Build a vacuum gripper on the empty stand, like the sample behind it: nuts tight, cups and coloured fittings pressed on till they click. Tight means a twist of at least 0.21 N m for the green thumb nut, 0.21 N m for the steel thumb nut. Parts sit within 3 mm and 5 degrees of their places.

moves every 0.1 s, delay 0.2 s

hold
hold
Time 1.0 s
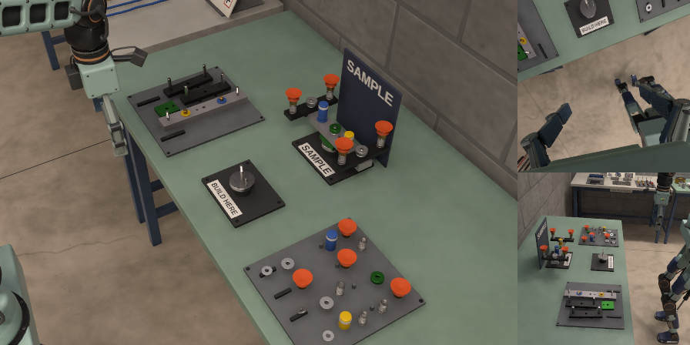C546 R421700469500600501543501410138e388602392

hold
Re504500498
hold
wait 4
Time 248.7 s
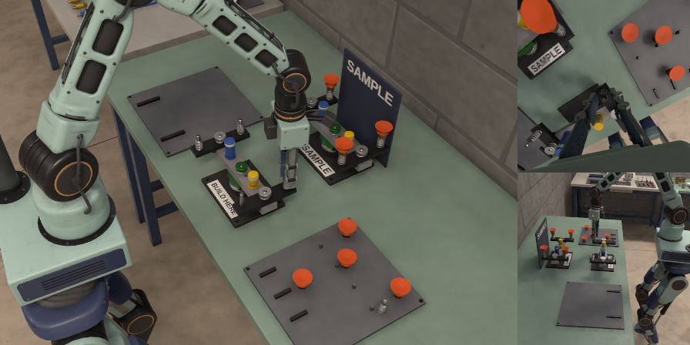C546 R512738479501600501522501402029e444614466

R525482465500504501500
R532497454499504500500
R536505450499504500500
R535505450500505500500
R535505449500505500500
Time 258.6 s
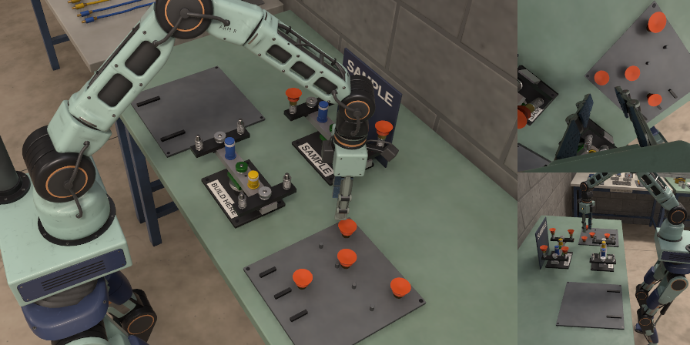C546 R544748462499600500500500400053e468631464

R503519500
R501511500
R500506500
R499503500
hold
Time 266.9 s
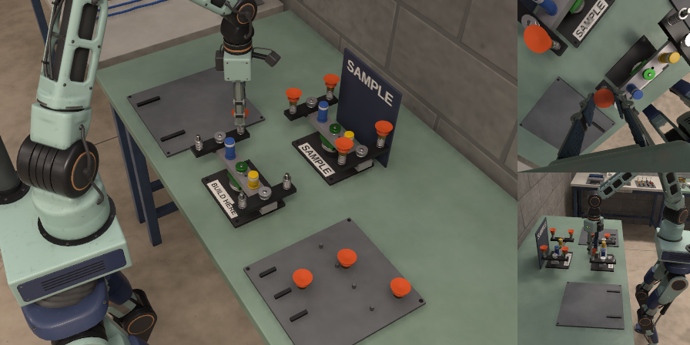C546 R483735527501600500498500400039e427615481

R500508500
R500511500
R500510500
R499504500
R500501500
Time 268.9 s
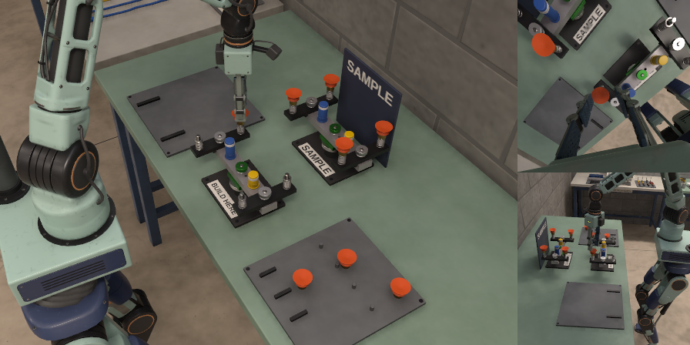C546 R486726519501600501498501400054e425611474

R519507444
R520507444499499500500
R520507443
R519506445
R519506444500500500500
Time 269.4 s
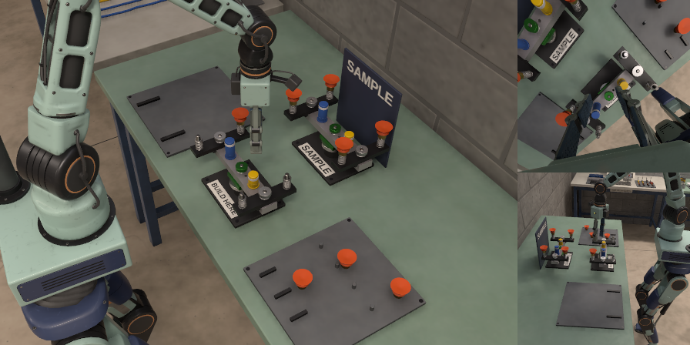C546 R496729491501600501499501400054e430608463

R519506445
R519507445e516503493
R519507444
R519507445
R519508444499500500500
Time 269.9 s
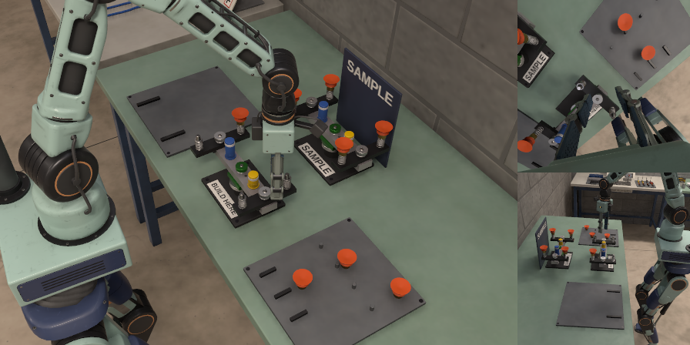C546 R508733458501600501500501400054e439609457

R519510446
R517518452
R513528464
R508532478500499499500
R504531490
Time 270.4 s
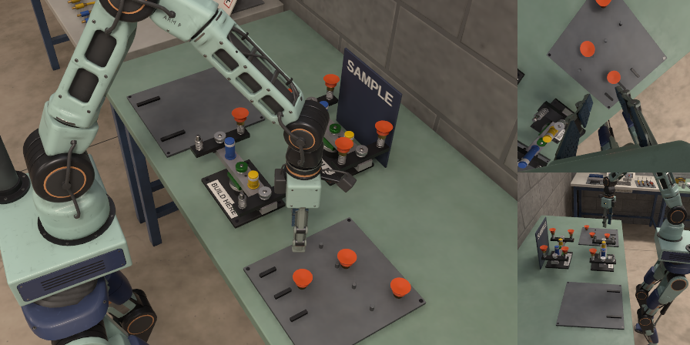C546 R518742430500600501500501400054e454615451

R501525497
R500518500
R500512500
R500506500
hold
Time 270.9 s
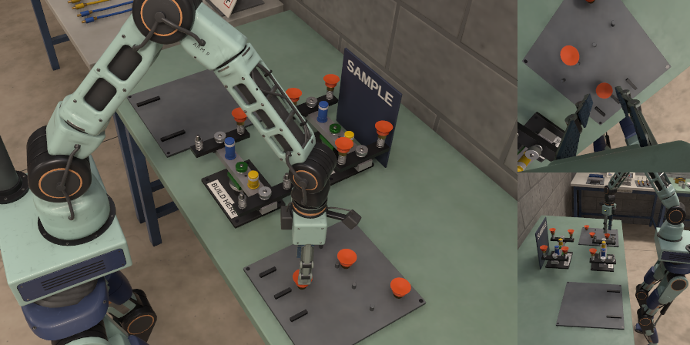C546 R519754427501600501501501400054e462621449

hold
R500500500
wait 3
R500506500
R500512500499500500500
R500515500
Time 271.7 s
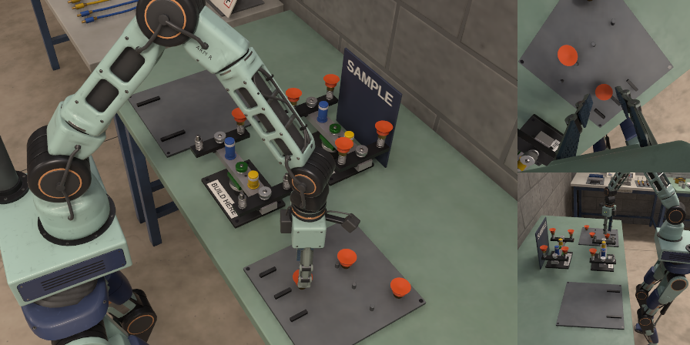C546 R519756427501600501500501400054e463622449

R500516500
R500513499
R501508499
R500504500
hold
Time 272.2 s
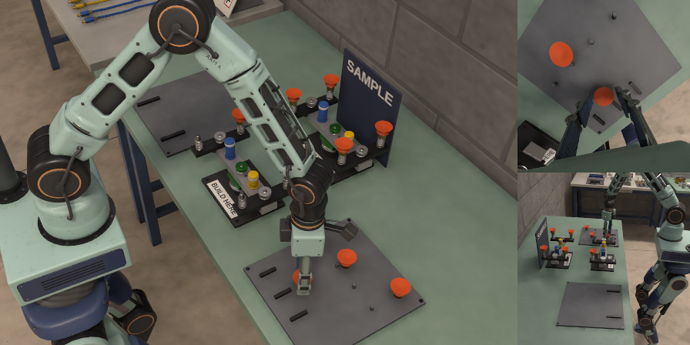C546 R519764427501600500500500400054e467625449

hold
R500499500500500500485
hold
hold
hold
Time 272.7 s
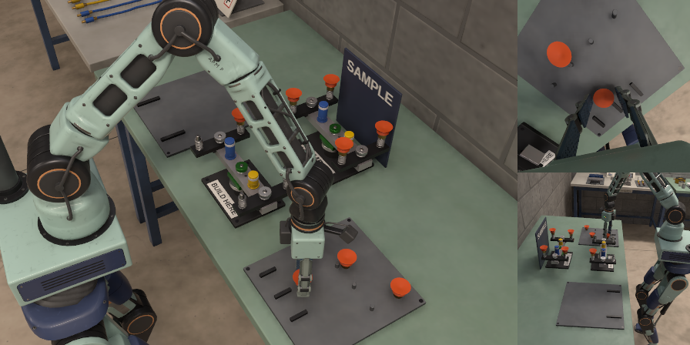C546 R519764427501600500500500400050e467625449

hold
hold
hold
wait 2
R500492500
R500481501e489491505
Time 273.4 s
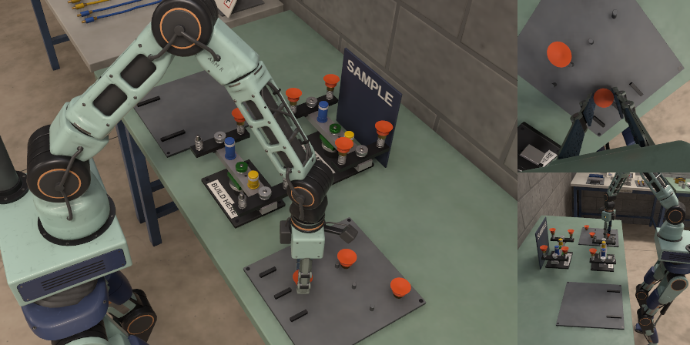C546 R519763427501600500500500400040e467625449

R498465504e478483507
R495452508e468476506
R489446515
R483449523500499501500
R476456533
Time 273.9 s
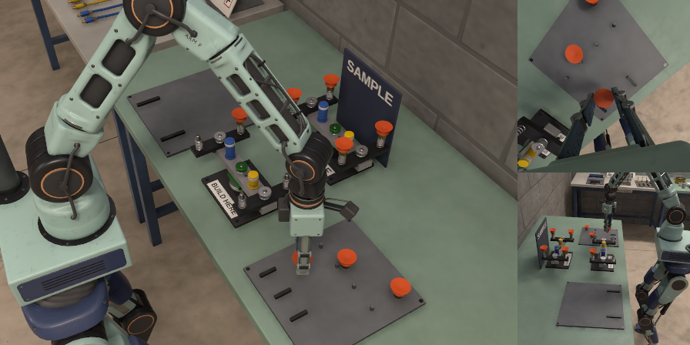C546 R515741432502600500501500400040e453615451

R471465540500499501500
R467476545500498501500
R466485548
R465490550500499501500
R465492551500498501500
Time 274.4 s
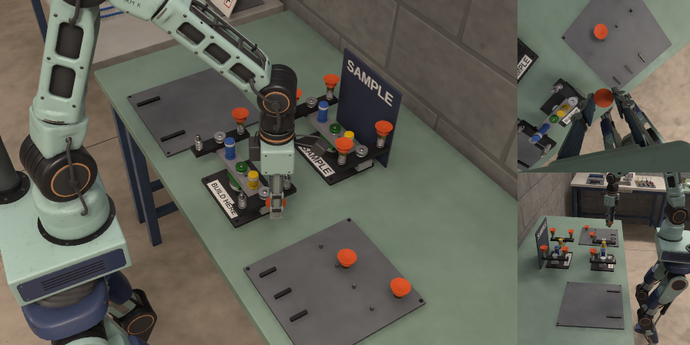C546 R498726456501600500503500400040e429604450

R465493550
R465493550500498501500
R465493549
R464493550501499501500
R465493550501498500500
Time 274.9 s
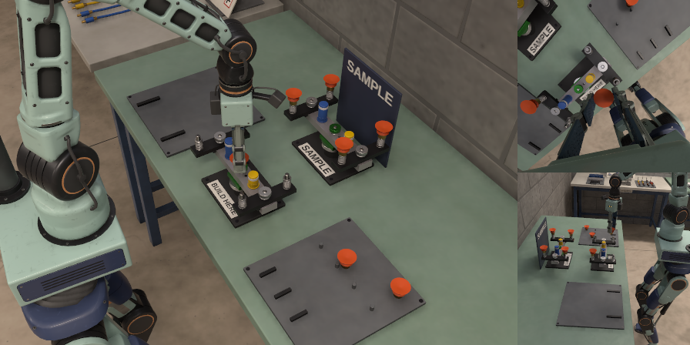C546 R479722483501600499506499400040e417601447

R466493550
R469494546501499501500
R471497542501499501500
R479506531501499501500
R486514521501499501500
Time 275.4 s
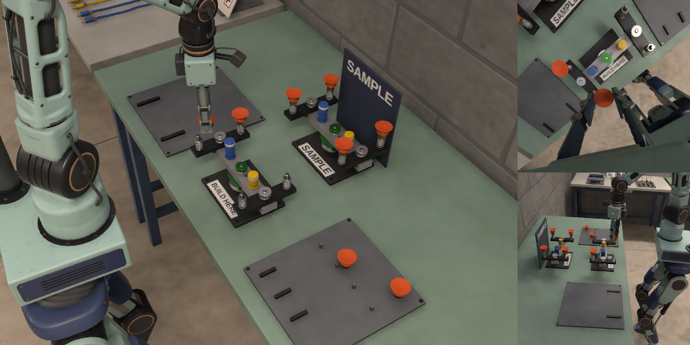C546 R461719508501600500509500400040e414601450

R493516511
R497513503
R500508500
R500504500
R500502500
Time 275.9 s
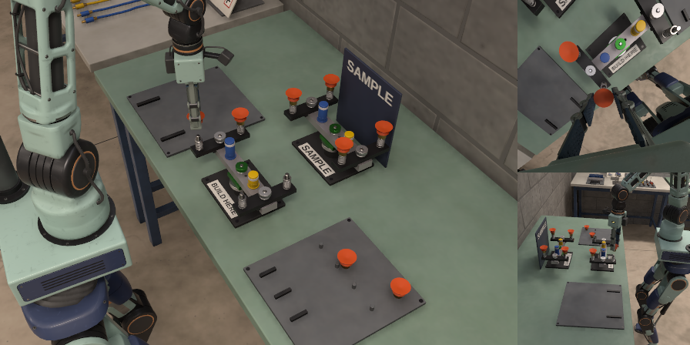C546 R458726512500600500509500400040e416603456

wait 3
R500500500
hold
hold
R500504500
R500508499
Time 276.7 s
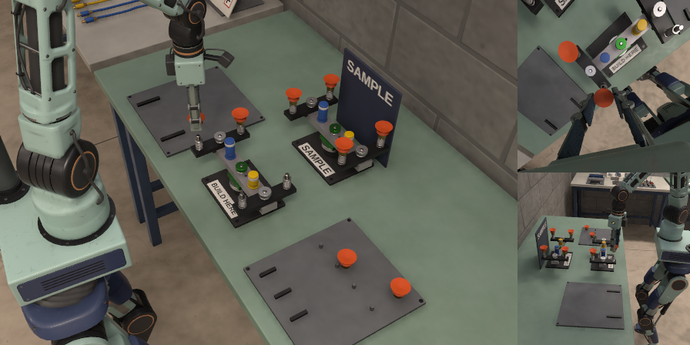C546 R458726512500600501509501400040e416603457

R500509499
R500508500
R500506500
R500504500
R500505500
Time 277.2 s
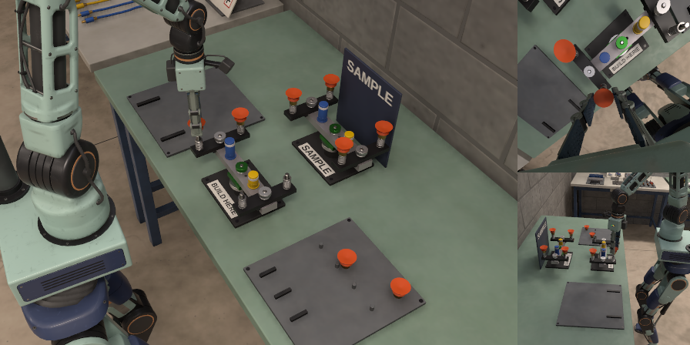C546 R458731512500600500509500400040e417603459

R500507500
R500508500
R500506500
R500503500
R500501500
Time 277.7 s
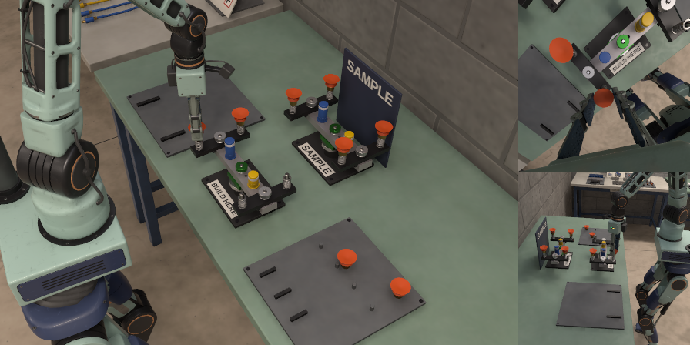C546 R458734512500600500509500400040e418604461

hold
hold
R500500500500500500490
hold
hold
hold
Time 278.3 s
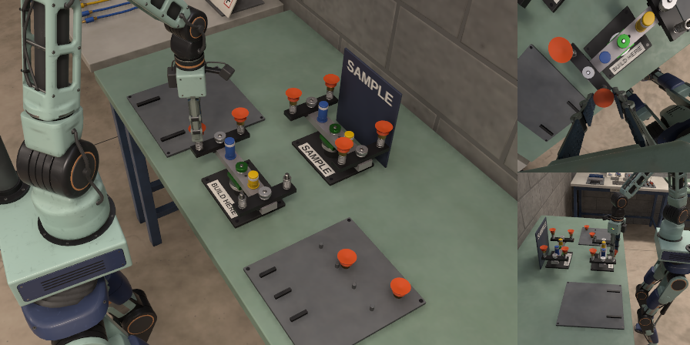C546 R458734512500600501509501400039e418604462

R500502500
R500506500e499502506
R500508500
R500511500
R500509500
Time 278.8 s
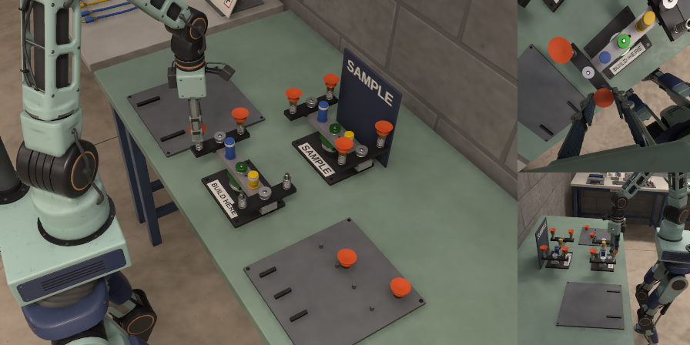C546 R458735512500600501509501400039e418605463

R500504500
R500501500
R500498500
R500496500
hold
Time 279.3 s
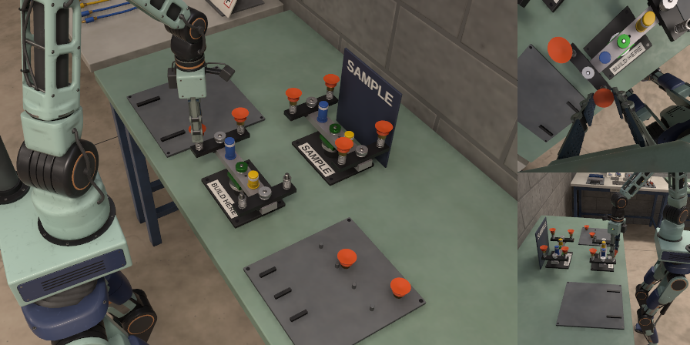C546 R458735512500600501509501400039e418605462

hold
R500496500500500500512
hold
hold
hold
R500497500
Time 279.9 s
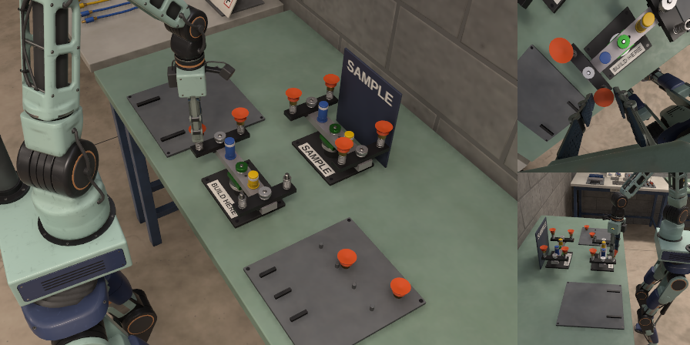C546 R458734512500600501509501400051e417604461

R500488499
R507482494
R517482485500499500503
R529488476
R539498467500499500500
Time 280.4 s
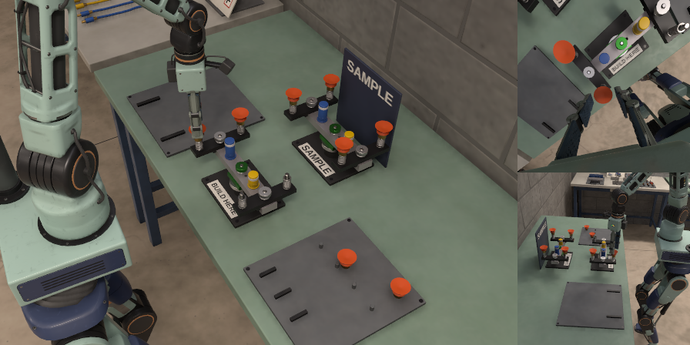C546 R460728510501600501509501400051e416603456

R545505461499499500500
R547507460499498500500
R547507460
R546506461500499500500
R546507460
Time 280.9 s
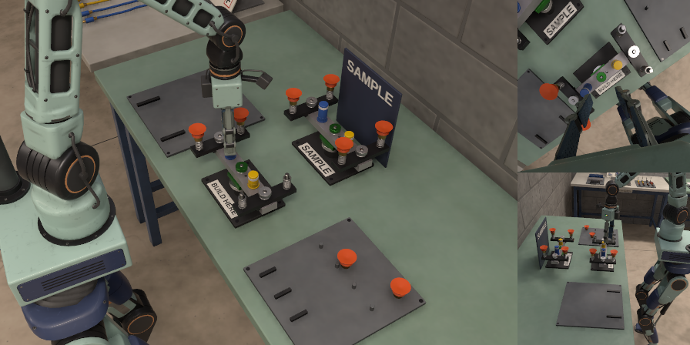C546 R483728491500600501512501401054e425604457

R547507460499499499500
R547506461499498499500
R546506461
R546507461500499499500
R546506461e534517499
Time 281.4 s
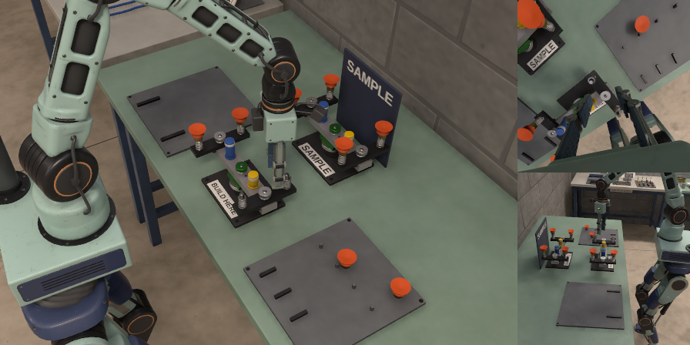C546 R510732469500600500515500401054e442611458

R547507460500499499500
R546509462500498499500
R542517464
R533527472
R521533483499499498500
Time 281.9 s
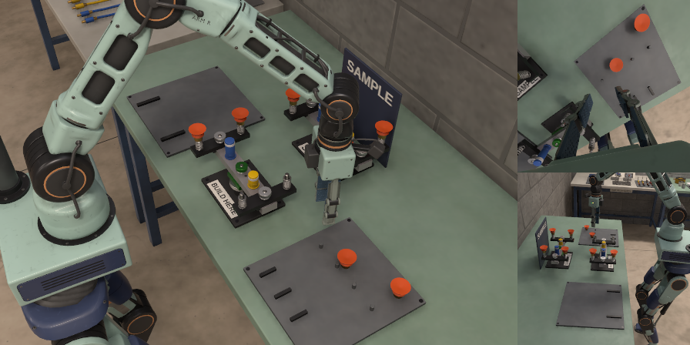C546 R535736447500600500517500401054e463623455

R511533491
R504527498
R501520501
R499512501
R499506500
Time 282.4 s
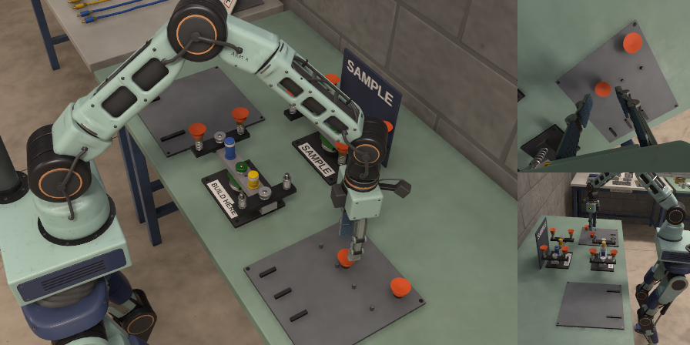C546 R544753440500600500518500402054e473632453

hold
R500501501
hold
hold
hold
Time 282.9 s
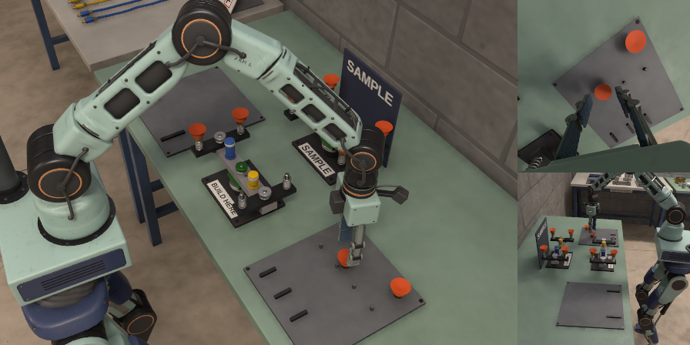C546 R543755441501600499518499402054e473633453

hold
R500506500
R500513500
R500517500501500500500
R500516501
R500513500
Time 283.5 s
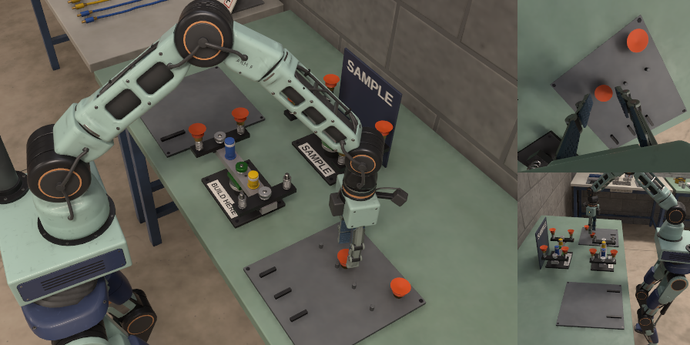C546 R543760441501600500518500402054e475635453

R500509500
R500504500
hold
hold
R500500500500500500485
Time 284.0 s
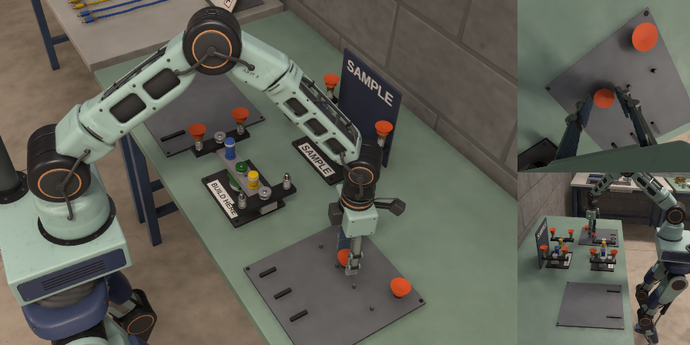C546 R543764441501600500518500402054e477637453

hold
hold
hold
hold
hold
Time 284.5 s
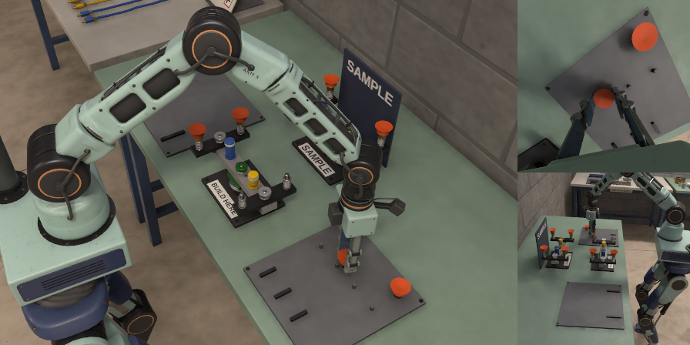C546 R543764441501600500518500402040e477637453

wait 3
R500492500
R499482501
R494468507
R488459515
R479458526
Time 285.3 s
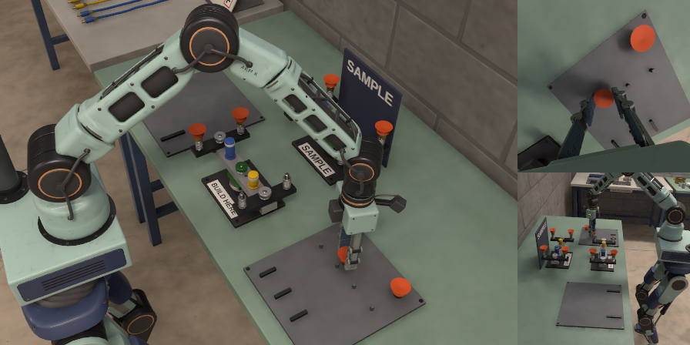C546 R543759441501600500518500402039e473633453

R471464534500499501500
R467468539500498501500e463475516
R468470539
R468471539500499501500
R469472537
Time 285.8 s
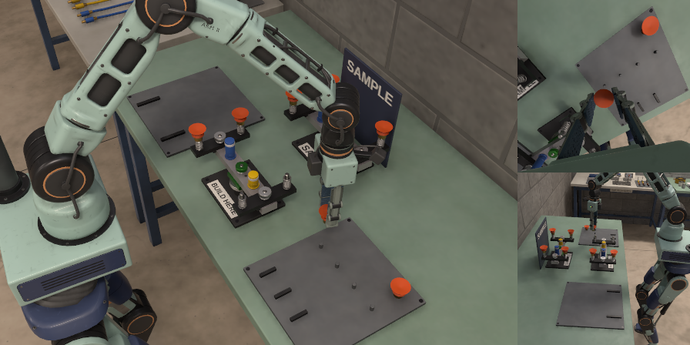C546 R529738458502600501520500402039e453617460

R473476532500499501500
R477480528
R482486522500499501500
R486492518
R491502510
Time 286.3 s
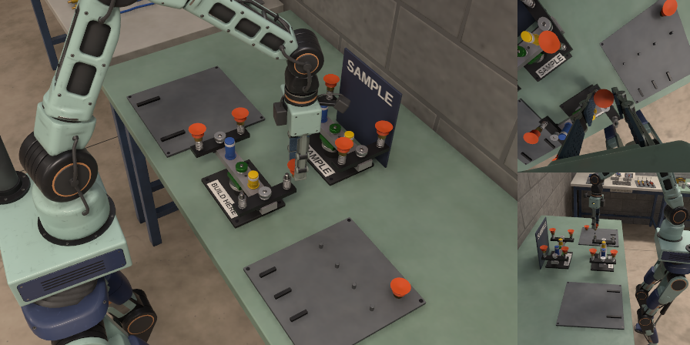C546 R514725476501600501521500402039e438610460

R496508504
R500508501
R501505501
hold
hold
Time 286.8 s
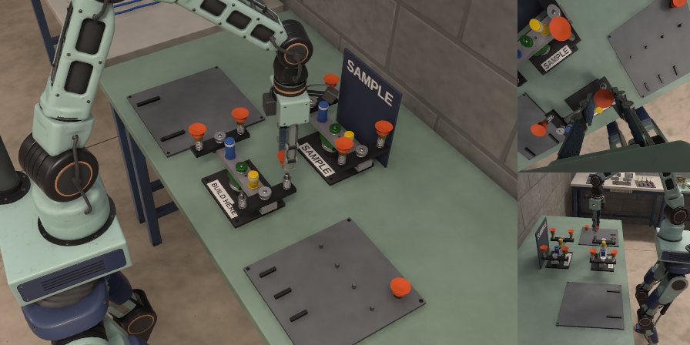C546 R511726480500600501522501402039e438610461

hold
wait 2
R500504500
R501508500
R501510500
R501508500
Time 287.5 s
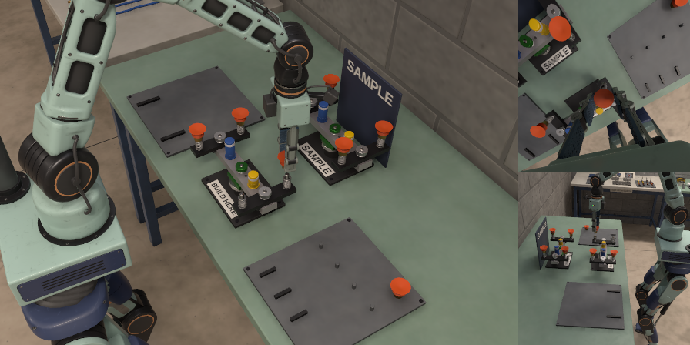C546 R511728480501600501522501402039e439610462

R501505501
R500504501
R500506500
R500508500
R500508500
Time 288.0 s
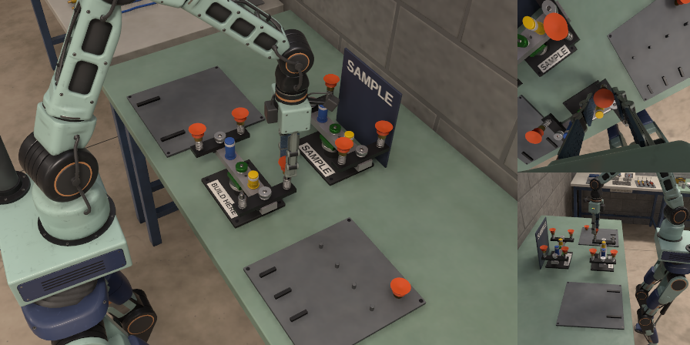C546 R511731480500600501522501402040e441612463

R500506500
hold
hold
R500500500
hold
